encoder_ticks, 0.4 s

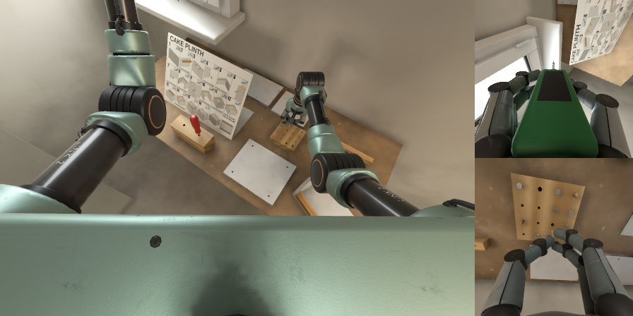R joints 35 -1 55 -1 -86 -65, 614 -223 85, 7 1 -100, 40 91 4, 0, tips 0 -8 145, 12 8 147, -12 3 146. L joints 61 -5 83 -4 -101 -31, 738 196 532, 68 -2 -73, -61 53 -59, 35, tips 0 26 145, 12 -26 146, -12 -26 146. Torso joints 806. Base. Camera 117 1 785, 42 0 -91, 1 -100 0
2446,2033,2674,2041,1071,1305,0,0,-8,145,12,8,147,-12,3,146,2742,1986,2994,2003,901,1697,35,0,26,145,12,-26,146,-12,-26,146,806,0,0,2048

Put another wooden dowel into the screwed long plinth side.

2445,2032,2681,2041,1066,1305,0,0,-4,143,12,3,145,-12,2,146,2743,1985,2995,2002,899,1697,20,0,-16,122,12,5,134,-12,11,128,806,0,0,2048
